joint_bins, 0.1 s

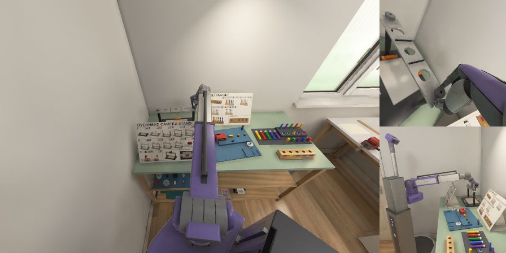R joints 53 95 225 22 -65 -38, 579 -588 1047, 0 0 -100, 94 -34 0, 7, tips 15 28 122, 16 65 123, 7 34 81, -8 30 75, -17 32 65. Torso joints 683. Base. Head -49 44. Camera 11 107 1668, 48 -54 -69, -75 -66 0

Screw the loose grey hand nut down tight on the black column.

128 128 128 128 128 128 31 128 126 128 128 130 128 128 128 128 128 128 128 128 128 128 128 128 128 128 128 128
